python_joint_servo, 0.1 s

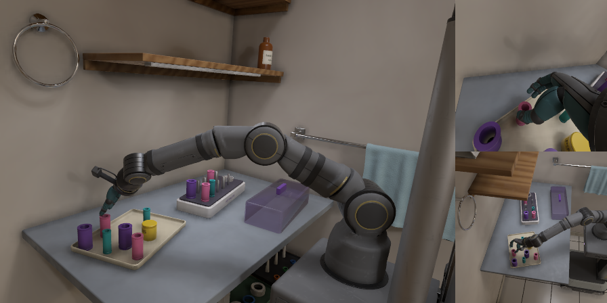R joints -29 55 3 58 -52 40 120, 670 274 92, 38 36 -85, 70 -72 0, 40, tips 12 13 104, 18 65 105, 3 65 105. Torso joints 532. Base. Camera -79 692 466, 60 -77 -23, -78 -62 6
arm.servo_j([-0.514, 0.961, 0.044, 1.010, -0.914, 0.707, 2.097])
arm.gripper.move(0.040)
arm.move_thumb(0.012, 0.013, 0.104)
arm.move_index(0.018, 0.065, 0.105)
arm.move_middle(0.003, 0.065, 0.105)
torso.move(0.532)
base.move(0.000, 0.000, 0.000)

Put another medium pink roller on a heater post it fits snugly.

arm.servo_j([-0.518, 0.966, 0.037, 1.020, -0.920, 0.696, 2.112])
arm.move_thumb(0.013, 0.013, 0.104)
